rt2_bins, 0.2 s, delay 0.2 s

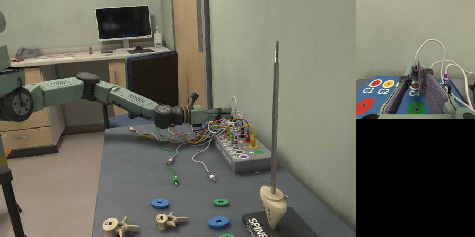R 962 110 848, 100 7 -6, 7 -100 1, 11. Base. Camera 608 -1082 1221, 13 94 -30, 99 -16 -6

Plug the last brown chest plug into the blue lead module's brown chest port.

0 128 128 124 128 128 128 255 128 128 128
